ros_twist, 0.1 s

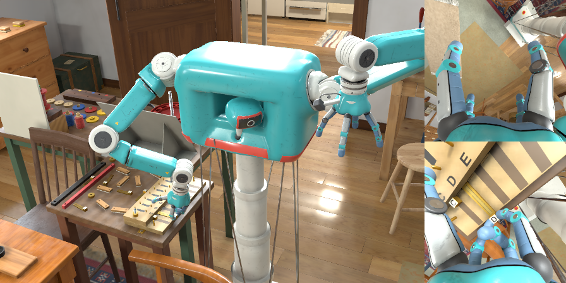R 143 -241 32, 0 -24 -97, -1 97 -24, 67, tips 0 -97 106, 11 0 123, 0 -17 79, -11 0 123. L 269 379 559, 0 0 -100, 1 -100 0, 126, tips 0 73 123, 73 0 123, 0 -73 123, -73 0 123. Base. Camera 1318 573 1162, -76 -41 -50, -45 89 -6

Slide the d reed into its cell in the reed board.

right_twist: {linear: {x: -0.001, y: -0.103, z: 0.001}, angular: {x: 0.00, y: 0.00, z: 0.00}}
right_gripper: {position: 0.067}
right_thumb: {thumb_x: 0.000, thumb_y: 0.000, thumb_z: 0.000}
right_index: {index_x: 0.000, index_y: 0.000, index_z: 0.000}
right_middle: {middle_x: 0.000, middle_y: 0.000, middle_z: 0.000}
right_ring: {ring_x: 0.000, ring_y: 0.000, ring_z: 0.000}
left_twist: {linear: {x: 0.000, y: 0.000, z: 0.000}, angular: {x: 0.00, y: 0.00, z: 0.00}}
left_gripper: {position: 0.126}
left_thumb: {thumb_x: 0.000, thumb_y: 0.000, thumb_z: 0.000}
left_index: {index_x: 0.000, index_y: 0.000, index_z: 0.000}
left_middle: {middle_x: 0.000, middle_y: 0.000, middle_z: 0.000}
left_ring: {ring_x: 0.000, ring_y: 0.000, ring_z: 0.000}
cmd_vel: {linear: {x: 0.000, y: 0.000}, angular: {z: 0.00}}
